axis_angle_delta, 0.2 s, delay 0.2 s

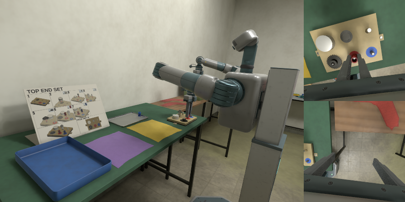R 589 -520 232, 0 0 -100, 0 -100 0, 128. L 444 -154 50, 0 0 -100, 0 -100 0, 21. Base. Camera -190 1039 448, 63 -74 -23, -74 -66 8

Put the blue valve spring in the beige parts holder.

right position: 0.0 0.0 0.0; rotation: -0.46 -0.89 0.00 0.1
left position: 0.0 0.0 0.7; rotation: -0.33 -0.94 0.05 0.4; gripper: 3.8
base: 0.0 0.0 0.0
